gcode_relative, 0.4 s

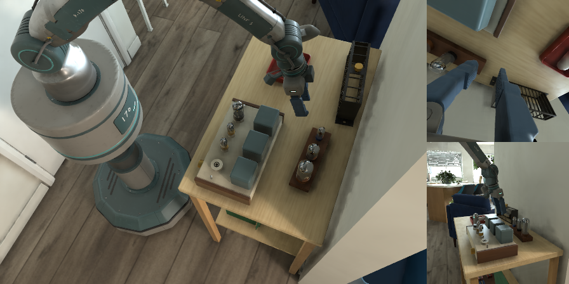R 715 93 118, 27 1 -96, 0 100 1, 39. Camera 687 -519 1038, -20 41 -89, 97 22 -11

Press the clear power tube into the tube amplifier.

G91 G1 X20.5 Y-85.9 Z0.6 A-0.1 B-6.1 C-1.5 S39.4
